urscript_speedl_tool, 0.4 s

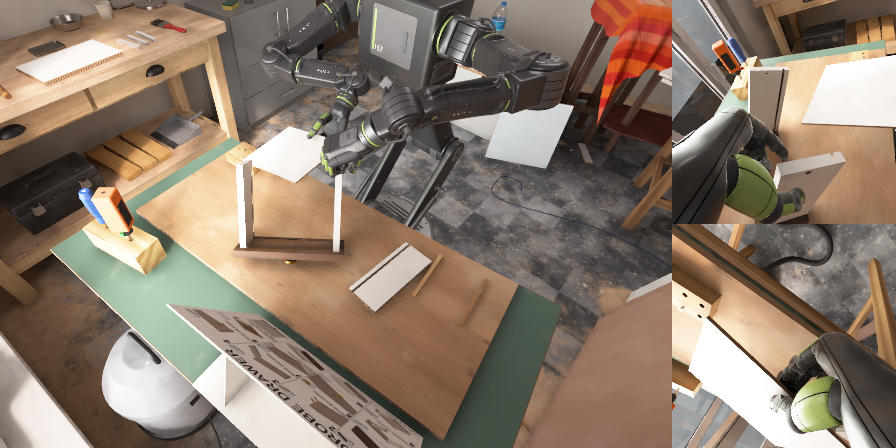R -64 628 900, -65 0 -76, 0 100 -1, 0, tips 16 40 123, 21 53 125, 4 51 125, -12 48 121, -27 47 109. L 18 532 650, 0 97 25, 100 1 -4, 22, tips 15 -21 125, 15 -73 125, 6 -43 74, -10 -40 66, -22 -39 60. Base. Camera 1594, 1 74 67, 100 -1 0

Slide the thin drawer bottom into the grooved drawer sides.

speedl(in_tool([0.000, 0.000, 0.000, 0.00, 0.00, 0.00]), a=5) # right
rq_move(255) # right
set_thumb([0.000, 0.000, 0.000]) # right
set_index([0.000, 0.000, 0.000]) # right
set_middle([0.000, 0.003, 0.000]) # right
set_ring([-0.002, 0.003, 0.002]) # right
set_little([0.000, 0.000, 0.000]) # right
speedl(in_tool([-0.005, -0.008, 0.048, -0.01, 0.01, 0.02]), a=5) # left
rq_move(197) # left
set_thumb([0.000, 0.000, 0.000]) # left
set_index([0.000, 0.000, 0.000]) # left
set_middle([0.000, 0.000, 0.000]) # left
set_ring([0.000, 0.000, 0.000]) # left
set_little([0.000, 0.000, 0.000]) # left
set_base([0.000, 0.000, 0.000])
